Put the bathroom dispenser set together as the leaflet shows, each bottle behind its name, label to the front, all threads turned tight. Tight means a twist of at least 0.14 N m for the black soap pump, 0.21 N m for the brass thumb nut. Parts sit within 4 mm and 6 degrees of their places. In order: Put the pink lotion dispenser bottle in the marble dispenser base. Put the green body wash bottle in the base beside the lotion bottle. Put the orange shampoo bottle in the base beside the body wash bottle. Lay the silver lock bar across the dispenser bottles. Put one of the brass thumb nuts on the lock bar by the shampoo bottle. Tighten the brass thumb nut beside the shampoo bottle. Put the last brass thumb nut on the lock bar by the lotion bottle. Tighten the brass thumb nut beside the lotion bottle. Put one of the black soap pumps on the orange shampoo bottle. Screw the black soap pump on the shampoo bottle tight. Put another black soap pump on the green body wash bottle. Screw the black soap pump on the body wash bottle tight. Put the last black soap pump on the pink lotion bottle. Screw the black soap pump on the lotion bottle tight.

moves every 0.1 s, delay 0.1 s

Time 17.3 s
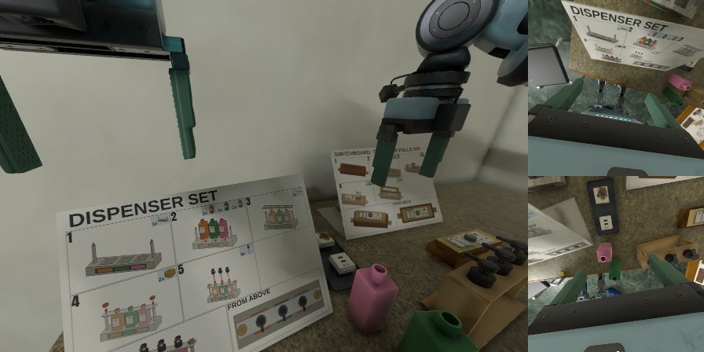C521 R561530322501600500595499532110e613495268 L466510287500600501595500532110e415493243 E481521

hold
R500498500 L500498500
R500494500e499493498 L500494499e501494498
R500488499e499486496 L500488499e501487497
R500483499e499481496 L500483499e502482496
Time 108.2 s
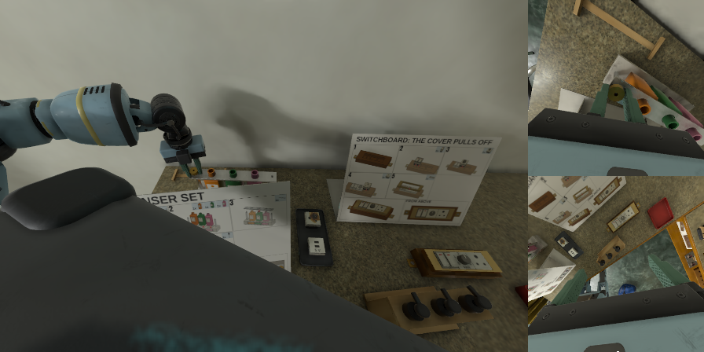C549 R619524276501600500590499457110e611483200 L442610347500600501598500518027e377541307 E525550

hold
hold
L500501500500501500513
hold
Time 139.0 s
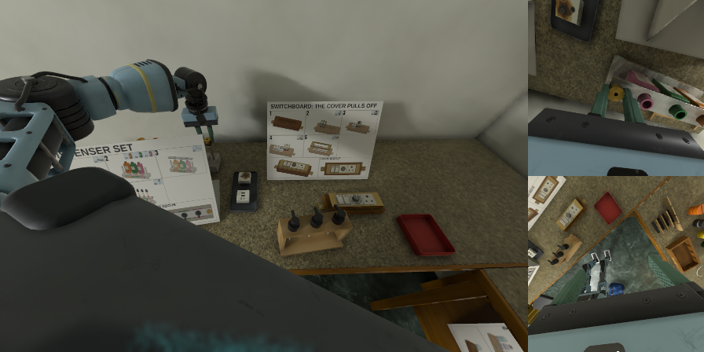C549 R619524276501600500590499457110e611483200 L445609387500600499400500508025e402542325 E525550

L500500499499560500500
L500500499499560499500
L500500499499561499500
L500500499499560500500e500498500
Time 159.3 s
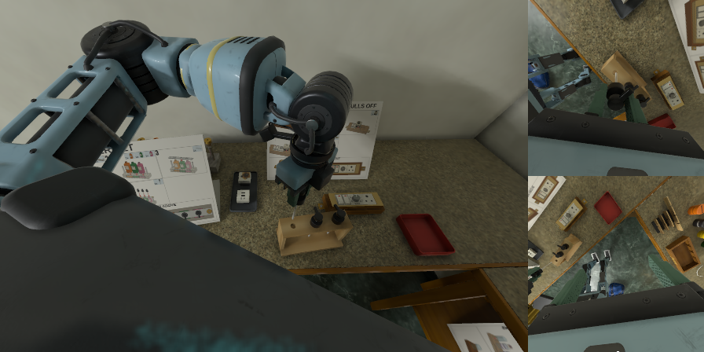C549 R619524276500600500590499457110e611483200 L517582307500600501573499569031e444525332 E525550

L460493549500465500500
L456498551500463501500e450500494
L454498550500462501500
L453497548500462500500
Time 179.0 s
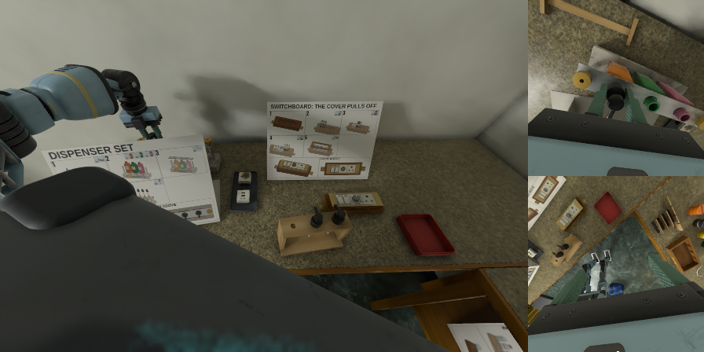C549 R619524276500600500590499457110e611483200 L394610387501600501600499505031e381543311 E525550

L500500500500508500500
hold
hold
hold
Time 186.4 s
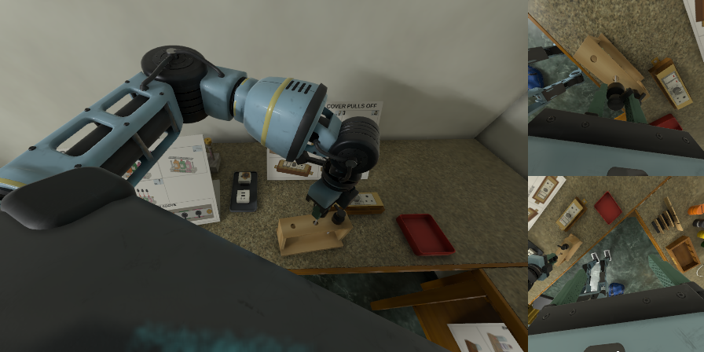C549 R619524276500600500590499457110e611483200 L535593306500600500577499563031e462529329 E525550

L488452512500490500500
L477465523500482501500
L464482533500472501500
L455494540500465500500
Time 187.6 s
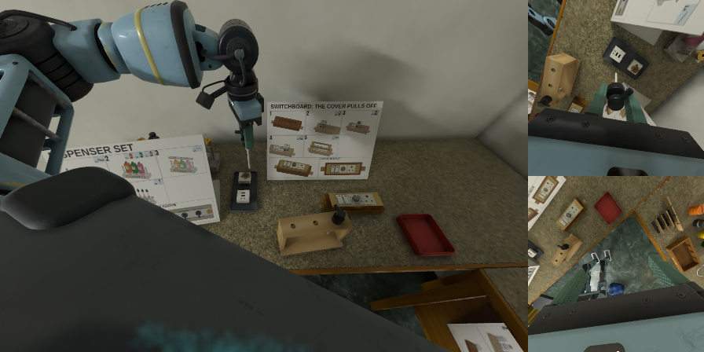C549 R619524276500600500590499457110e611483200 L481577350501600499449501586031e408523325 E525550

L445499535501462501500
L445499534501462501500
L444500533500462501500
L443500532500461501500e478504487
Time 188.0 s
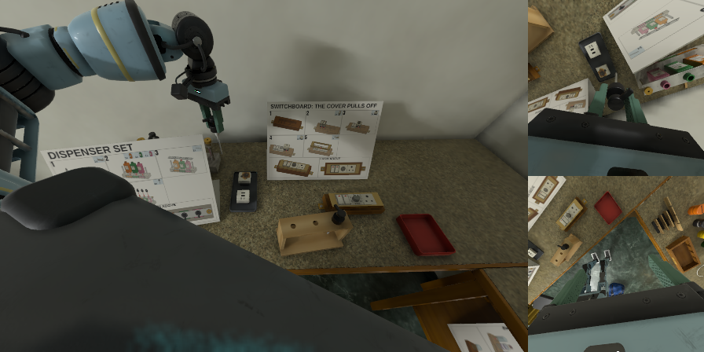C549 R619524276500600500590499457110e611483200 L457576365501600499410501544031e395527319 E525550

L442499531500462501500e480504487
L442498530501462500500e483505489
L441500529501462501500e487505491
L442499528501462501500e491501493
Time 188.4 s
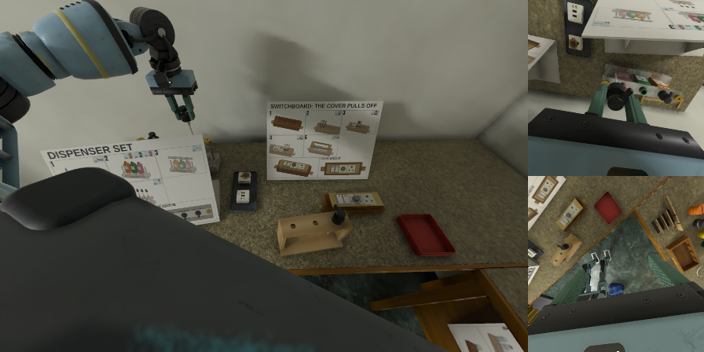C549 R619524276500600500590499457110e611483200 L432576378501600500401501488031e387529315 E525550

L447502524500467501500
L456505519500473500500
L472506512501482500500
L487506506501491501500
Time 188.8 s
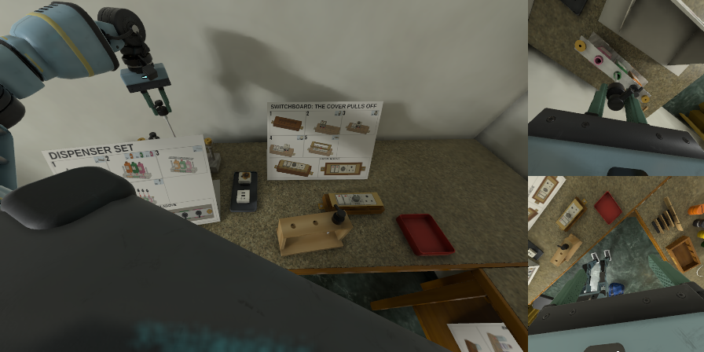C549 R619524276500600500590499457110e611483200 L413578386502600500414501449031e386530314 E525550

L496503502
hold
hold
hold
hold
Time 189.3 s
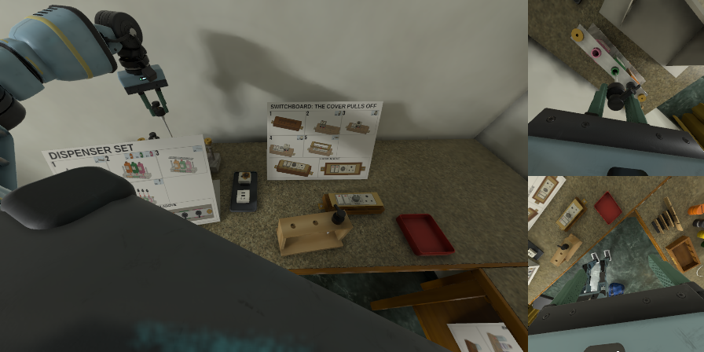C549 R619524276501600500590499457110e611483200 L412579386500600501415501447031e386530314 E525550

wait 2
L501502500
L501505501
L501509501500499499500
L501514501
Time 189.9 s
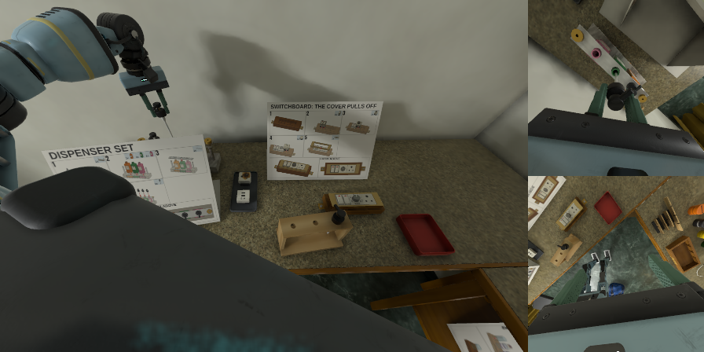C549 R619524276500600500590499457110e611483200 L413581387501600501415501447031e386531314 E525550

L501522500
L500527500
L500529500
L500528500
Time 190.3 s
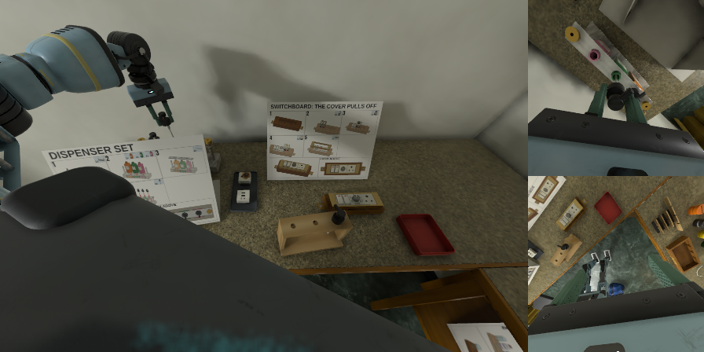C549 R619524276501600500590499457110e611483200 L413592387501600500416501446031e386534314 E525550

L500522500
L500514500
L500506500
hold
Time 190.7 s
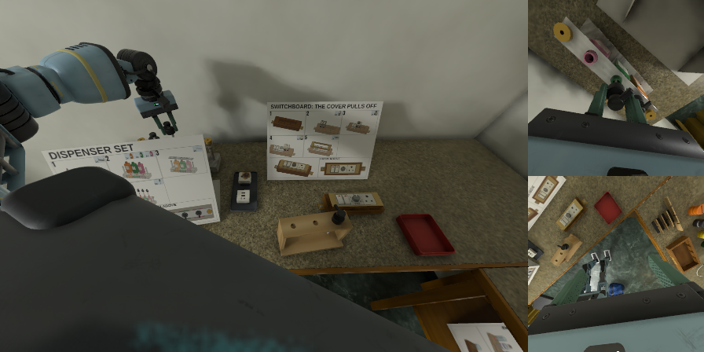C549 R619524276501600500590499457110e611483200 L413598387501600501416501446031e386536315 E525550

hold
L500503500
L500506500500499500500
L499512500
L499515500500499501500
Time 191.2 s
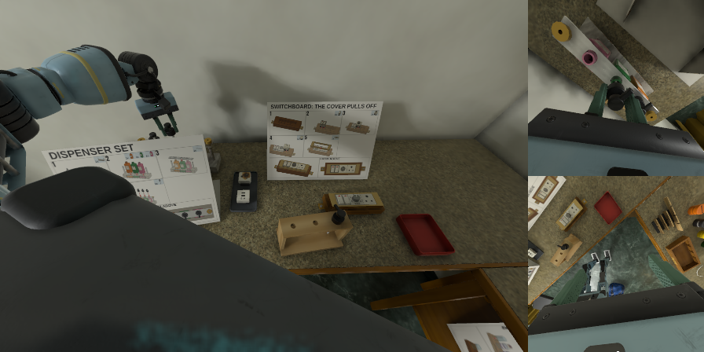C549 R619524276500600500590499457110e611483200 L413600387501600501416502446031e386537315 E525550

L500516500
L501514500
L500512500
L500509500
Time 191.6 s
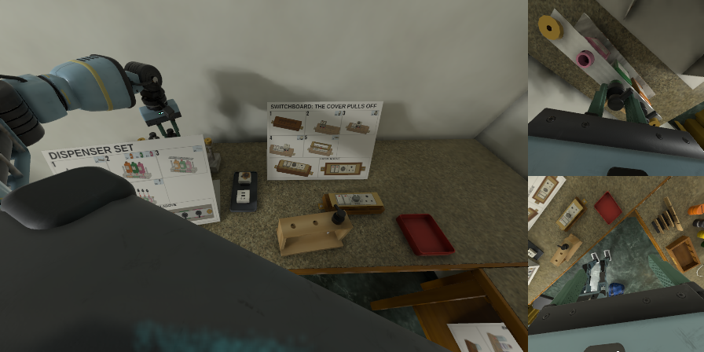C549 R619524276500600500590499457110e611483200 L413607387500600501416501445031e386539315 E525550

L500506500
L500504500
hold
hold
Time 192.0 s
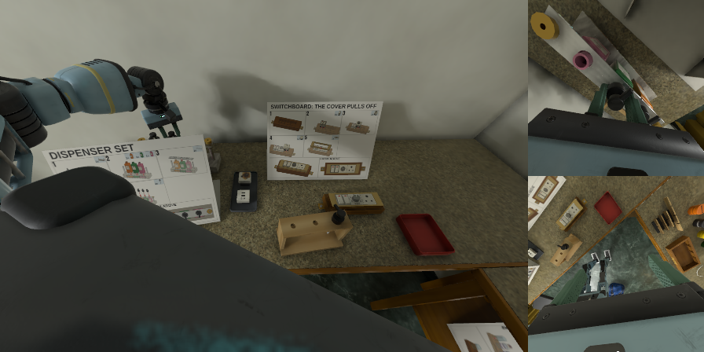C549 R619524276500600500590499457110e611483201 L413608387500600501416501445031e386540316 E525550

hold
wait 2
L500503500500514500500
L500503499500530500500e500499501
L499502499499544499500
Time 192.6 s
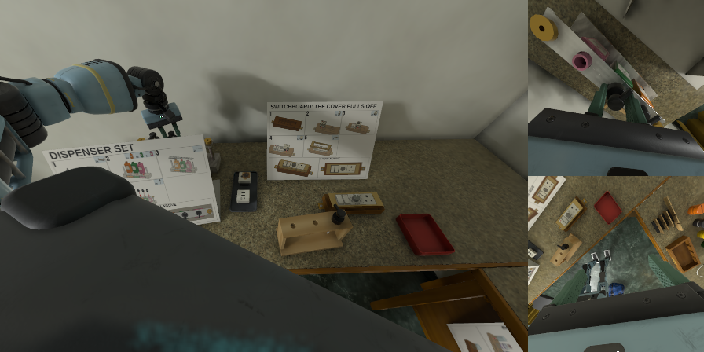C549 R619524276500600500590499457110e611483201 L413608387500600501410501457031e386539316 E525550

L499501499499553499500
L499501499499557500500
L499500499499558500500e501499500
L499500499499558499500
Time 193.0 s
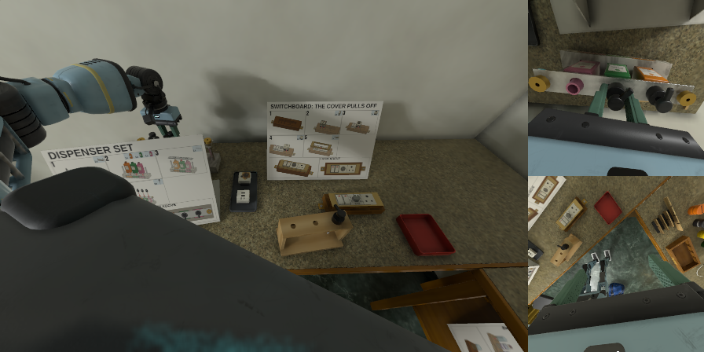C549 R619524276501600500590499457110e611483200 L412608387500600500405500533031e386539315 E525550

L500500499499558499500
L500500499499558500500
L500500499499557500500
L500500499499557499500e501498501
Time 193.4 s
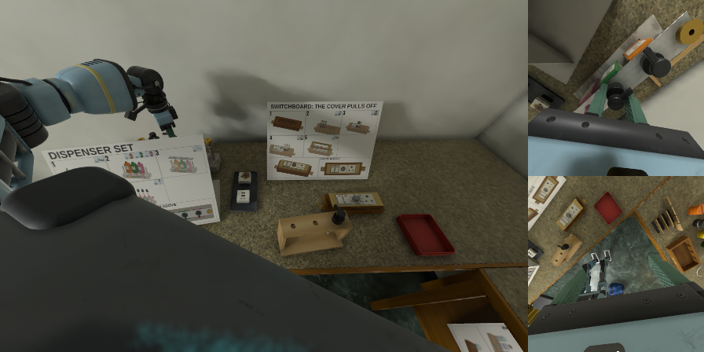C549 R619524276501600500590499457110e611483200 L412608387500600500463500593031e386540315 E525550

L500500499499558499500
L500500499499558500500
L500500499499558500500
L500500499498558500500
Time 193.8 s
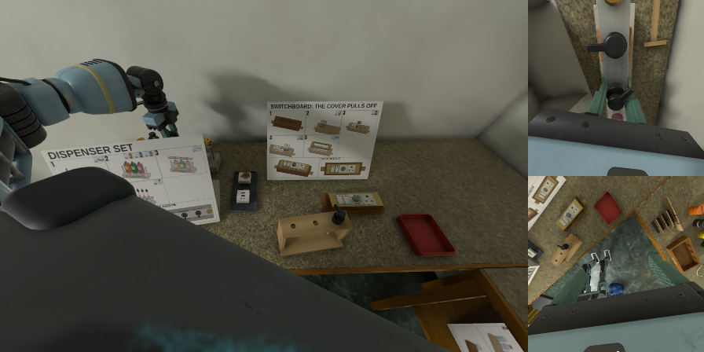C549 R619524276501600500590499457110e611483200 L412608387499600501546500589031e386540315 E525550

L500500499498558500500
L500500499499557500500e501499501
L500500499499556500500
L500500499499548501500
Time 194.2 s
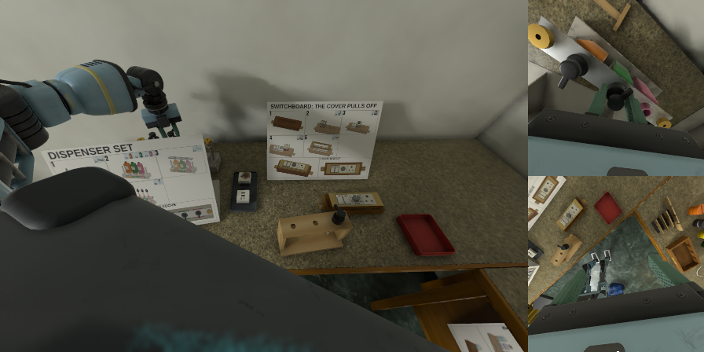C549 R619524276501600500590499457110e611483200 L412608387500600501597500524031e386540315 E525550

L500500499499538501500
L500500499500521500500
L500500499500507500525
hold
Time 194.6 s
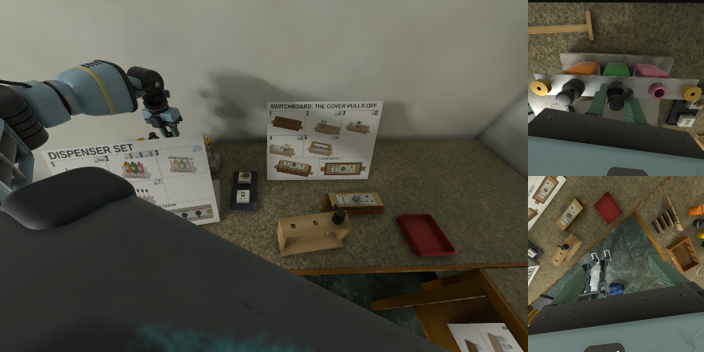C549 R619524276500600500590499457110e611483200 L412608387499600501598501479031e386541315 E525550

L500500500499500500500
hold
L500500501500498500514
L500500500500485500500
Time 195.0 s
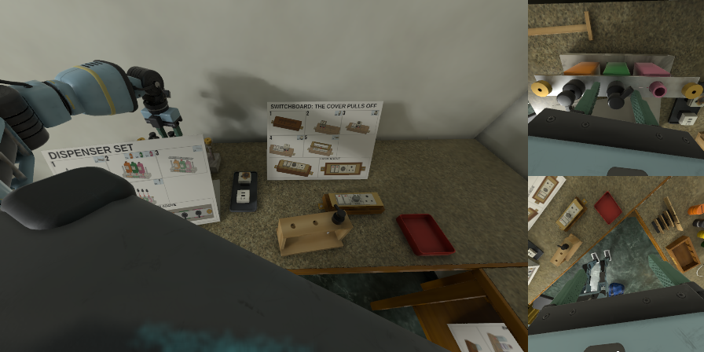C549 R619524276500600500590499457110e611483200 L412608387499600500598501479063e386541315 E525550

L500500499500470500500e500498500
L500500499500457500500
L500500500501447500500
L500500500501443500500
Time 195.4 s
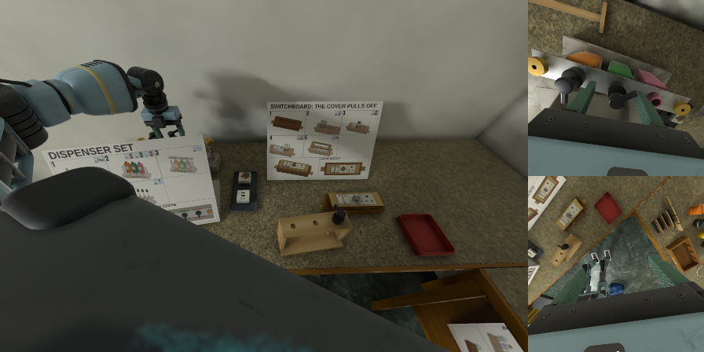C549 R619524276501600500590499457110e611483200 L412608386499600500596501528070e386541315 E525550

L500500500501442500500e500497500
L500500500500442500500
L500500501500441500500
L500501500500441500500
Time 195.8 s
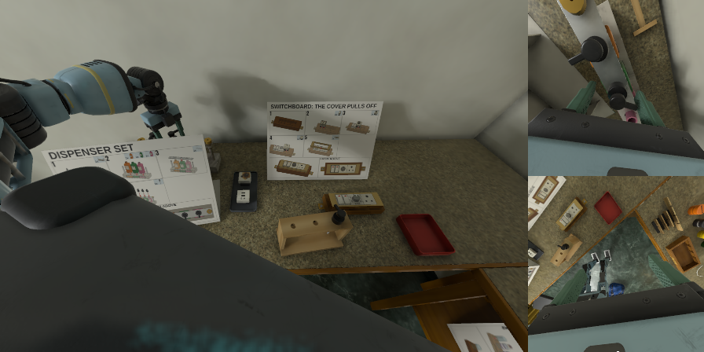C549 R619524276501600500590499457110e611483200 L412609387500600500541500591070e386540315 E525550

L500500500500441501500
L500500500500442501500e501496500
L500500500501442500500
L500499500501442500500
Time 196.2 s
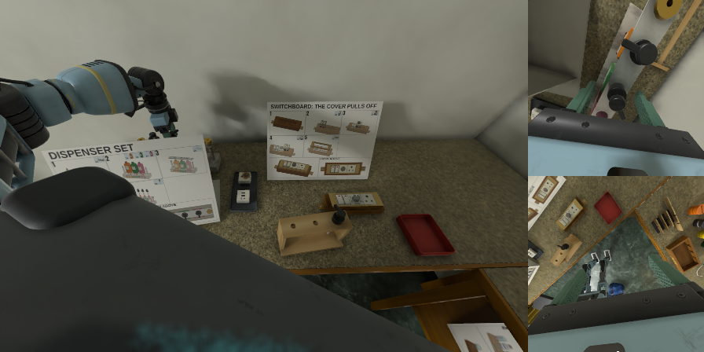C549 R619524276501600500590499457110e611483200 L412609387499600500457500590070e387539315 E525550

L500500500500443500500
L500500500500451501500
L500500500500462501460
L500500500500479500460
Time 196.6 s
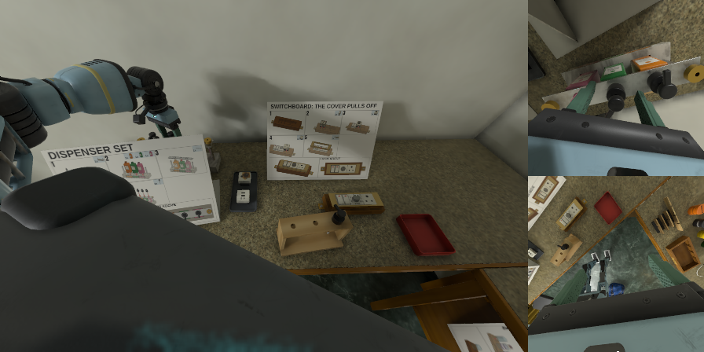C549 R619524276501600500590499457110e611483200 L412608387499600500406499535069e387540315 E525550

L500500500500493500460
L500500500500499500460
L500500500500500500467
hold
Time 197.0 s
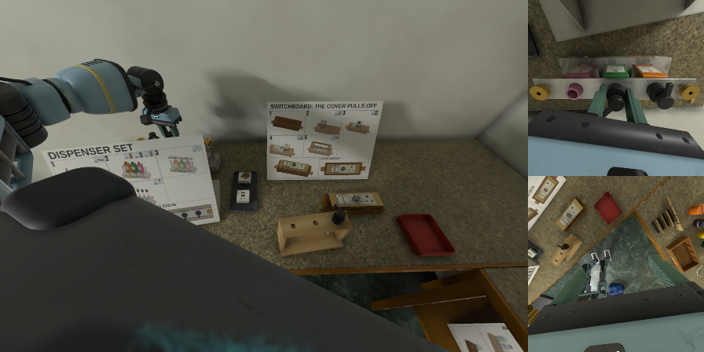C549 R619524276500600500590499457110e611483200 L412608387499600500403500523031e387540316 E525550

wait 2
L500500500500515500500e501497501
L500500499500531500500
L500500499500544500500
L499500499499553500500
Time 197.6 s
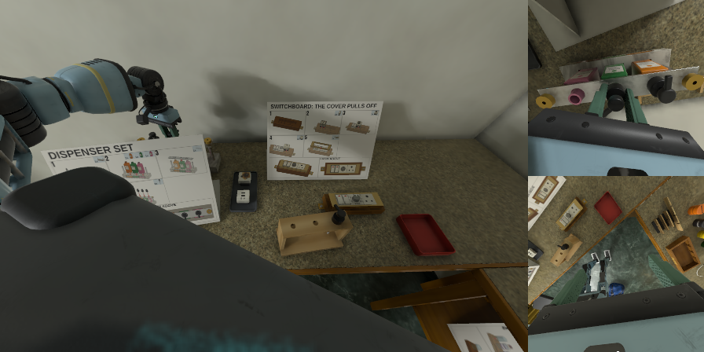C549 R619524276500600500590499457110e611483200 L412608387499600500414499551031e386539315 E525550

L499500499499557500500
L499500500499558500500e500499500
L500500500499559500500
L500500500499559500500
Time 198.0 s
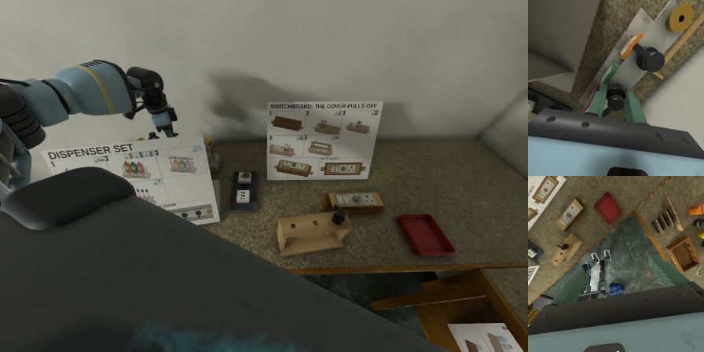C549 R619524276500600500590499457110e611483200 L412608387499600501481498598031e386539315 E525550

L500500500499558500500
L500500500499558499500
L501500499499559500500e501499501
L501500499499558500500
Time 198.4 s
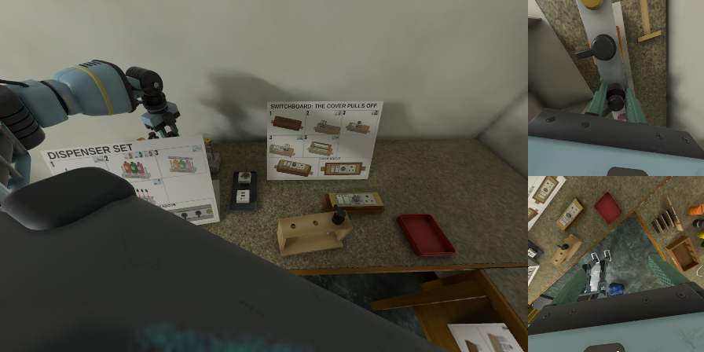C549 R619524276500600500590499457110e611483200 L412608387500600502563498578031e385540314 E525550

L501500500499558500500
L501500499499557500500
L500500499499549500500
L500500499499538500500
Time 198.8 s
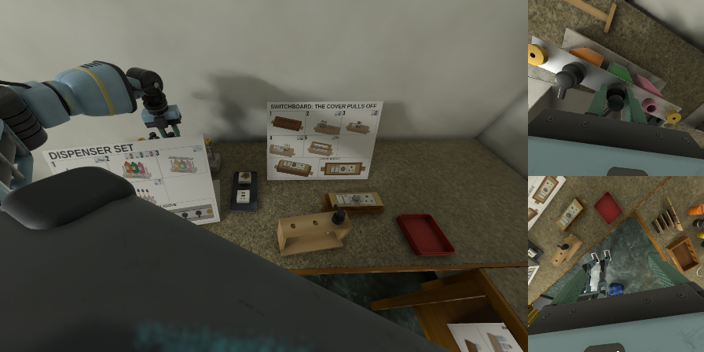C549 R619524276500600500590499457110e611483200 L412609387501600502600499505031e386541315 E525550

L500500499499522500500
L500500499499508500525
hold
hold
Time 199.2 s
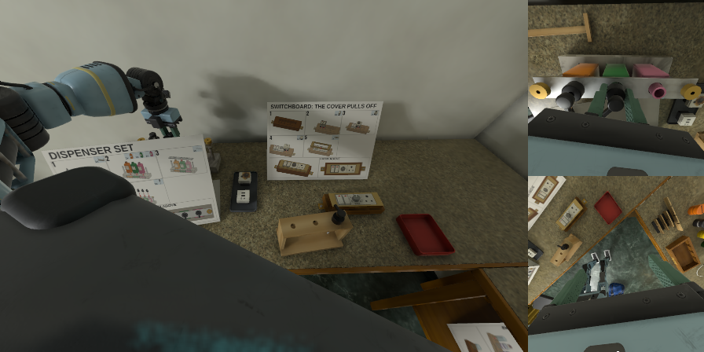C549 R619524276500600500590499457110e611483200 L412609387501600501598499478042e386542315 E525550

hold
L500500500500497500514
L500500500500485500500e500496500
L500500500500471501500
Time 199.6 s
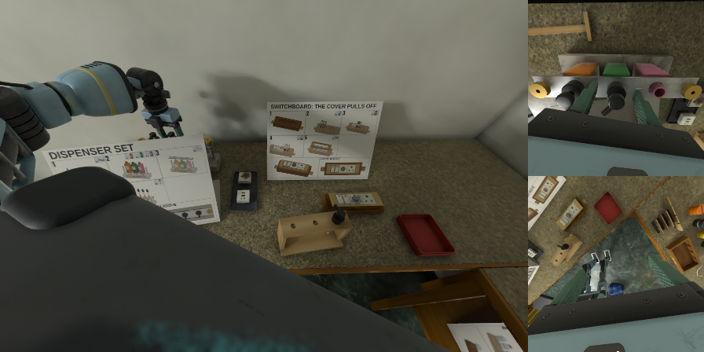C549 R619524276501600500590499457110e611483200 L412609387501600501598499482070e386541315 E525550

L500499500500457501500
L500500499500447500500
L499501499500442500500
L500500500500441501500e501498500
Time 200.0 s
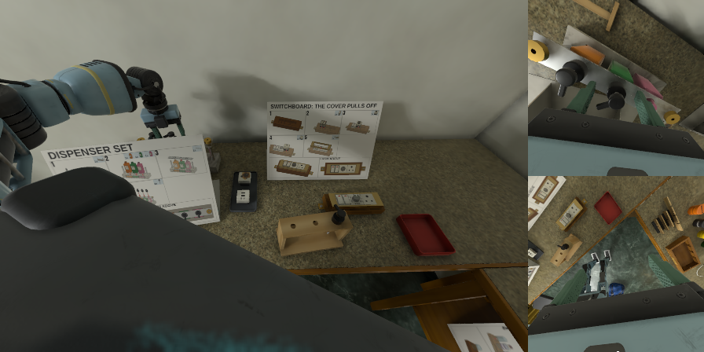C549 R619524276501600500590499457110e611483200 L412609386500600501588499548070e386541315 E525550

L500500500500441501500
L501500500500441500500
L500501500500441500500
L500500500500441500500e501497501
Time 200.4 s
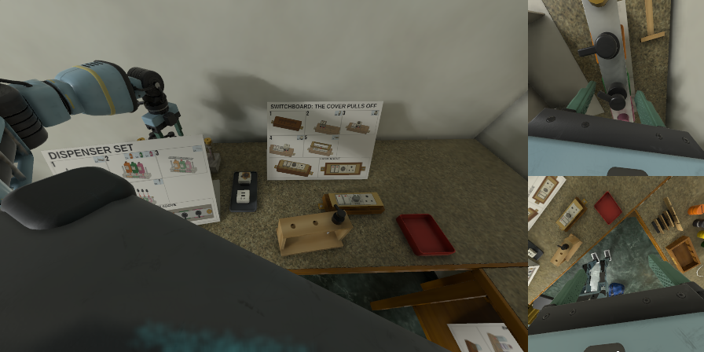C549 R619524276500600500590499457110e611483200 L412609387500600500520500598070e386541315 E525550

L500500500500441501500
L500499500501442501500
L500499500501442500500
L500500500500441500500
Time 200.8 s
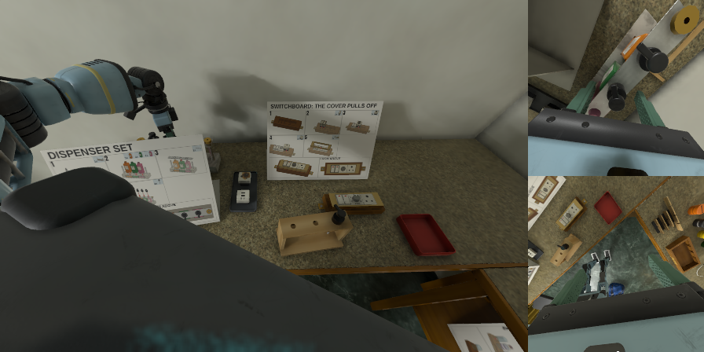C549 R619524276500600500590499457110e611483200 L412608386499600500438499578070e386540315 E525550

L500501500500441500500e502498502
L500500500500441501500
L500499500500442501500
L500501500500442500500
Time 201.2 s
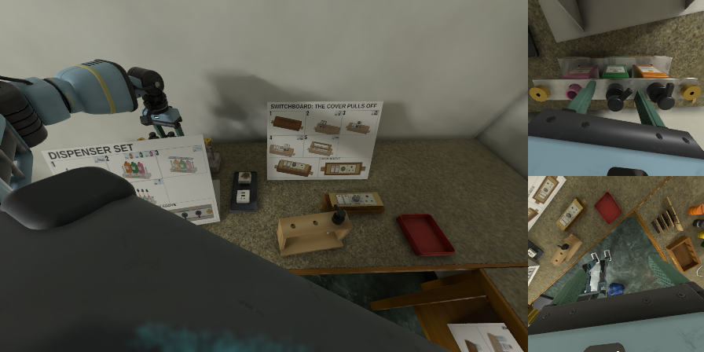C549 R619524276501600500590499457110e611483200 L412609387500600499400500502070e387539316 E525550

L500500500501441500500e500497501
L499500500500441501500
L500499500500442501500
L500500500500441500500
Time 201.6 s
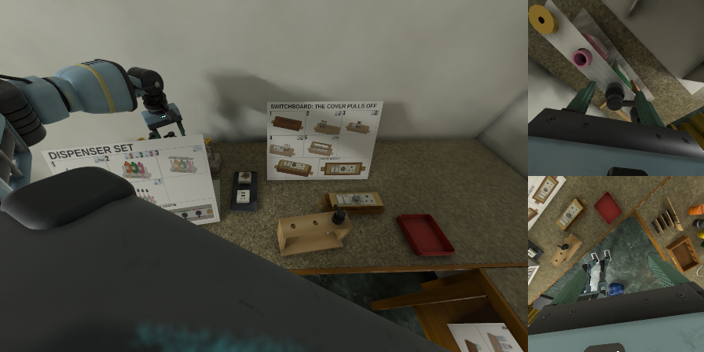C549 R619524276501600500590499457110e611483200 L412609387500600499434499425070e387539316 E525550

L500500500501441500500
L500500500500442500500e500497500
L500500500500441500500
L501500500500443501500
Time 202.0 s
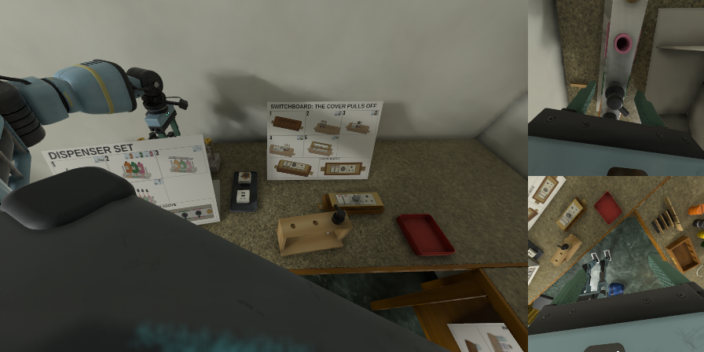C549 R619524276501600500590499457110e611483200 L412609387501600500515500401070e387538315 E525550

L500500499500451501500
L500500500500462500460
L500500500500479500460
L500500500500493500460
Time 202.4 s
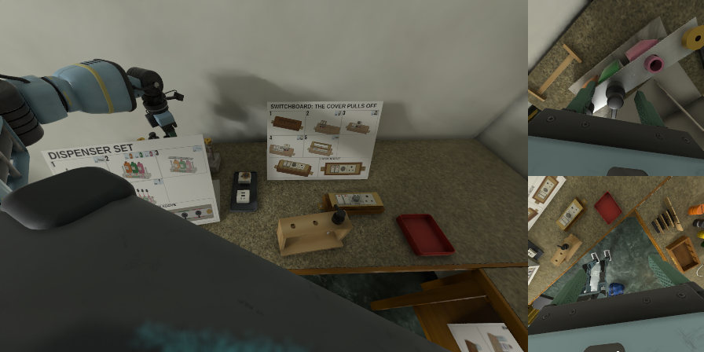C549 R619524276501600500590499457110e611483200 L412609387500600500572500431057e386538315 E525550

L500500500500499500460
L500500500500500500465
hold
hold
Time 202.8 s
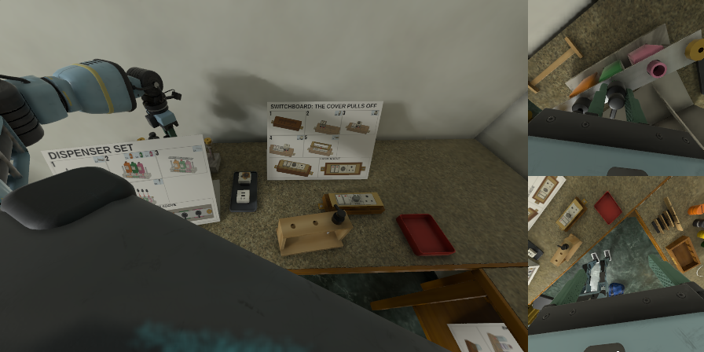C549 R619524276501600500590499457110e611483200 L412609387500600500574500433031e386538315 E525550

hold
L500500500500515499500
L499500500500531499500
L499500499499544499500e501497500
L499500499499553500500
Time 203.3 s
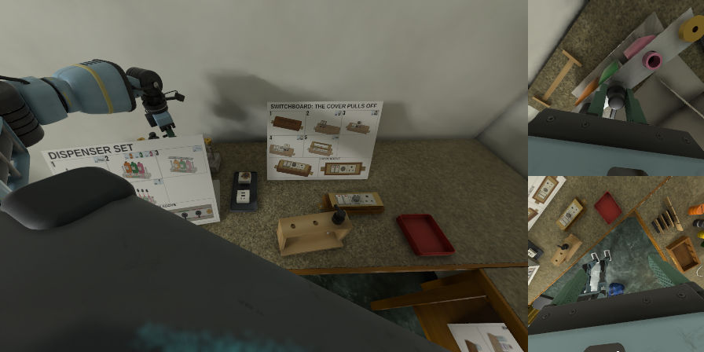C549 R619524276501600500590499457110e611483200 L412609387501600500542500409031e386538315 E525550

L499500500499558500500
L499500500499559499500
L500500500499558499500
L500500500499558500500
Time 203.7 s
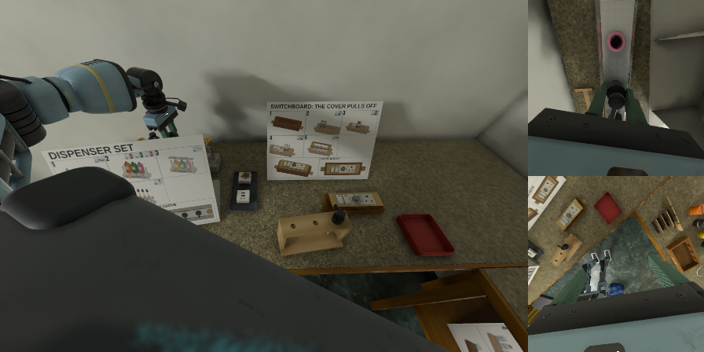C549 R619524276500600500590499457110e611483200 L412609387501600500459500409031e387539316 E525550

L501500500499559500500
L501500499499559500500e503498503
L501500499499559500500
L501500500499559500500
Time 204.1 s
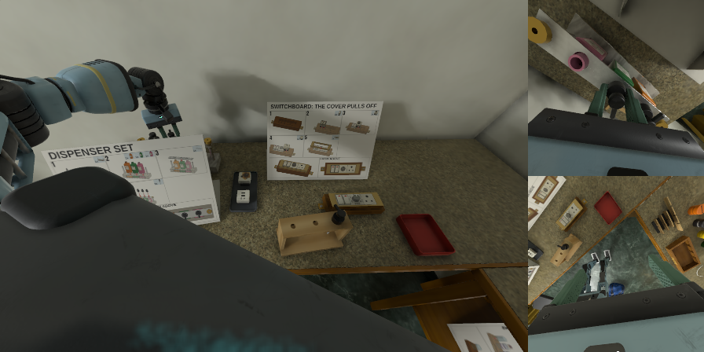C549 R619524276500600500590499457110e611483200 L412609387500600499404500473031e387539316 E525550

L501500500499558500500
L501500500500558500500
L501500499500558500500
L501500499500559500500e499498499
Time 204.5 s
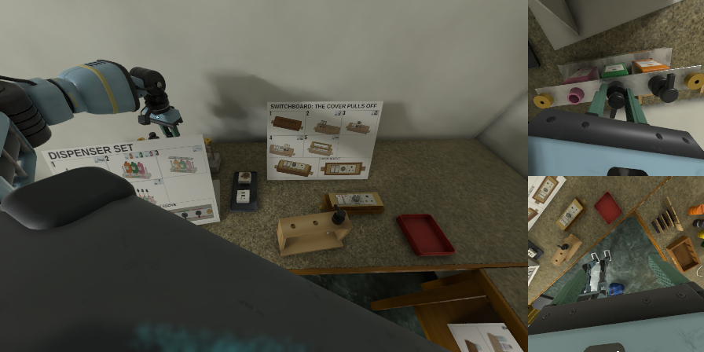C549 R619524276501600500590499457110e611483200 L412609387498600500417499556031e387540316 E525550

L500500498499559500500
L500500498499558499500
L500500498499559499500
L500500498499559500500
